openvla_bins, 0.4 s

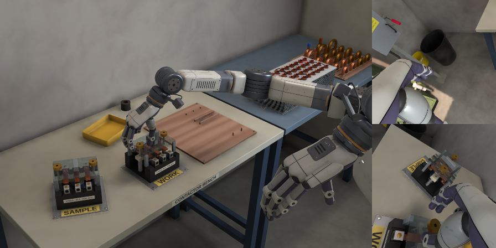R -142 64 1417, -2 86 51, -88 22 -41, 43, tips 15 20 124, 23 77 126, 6 79 125, -10 40 66, -21 39 60. L 197 137 784, -3 86 51, 99 -6 16, 96, tips 15 12 123, 21 -106 124, 4 -106 125, -13 -107 122, -28 -104 102. Base. Camera 904, 3 -86 -51

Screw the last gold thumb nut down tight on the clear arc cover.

125 124 134 128 123 125 75 128 130 128 128 124 128 128 123 128 128 128 128 128 128 128 128 128 128 128 128 128 255 128 128 128 128 128 128 128 128 128 128 128 128 128 128 128 128 128 128
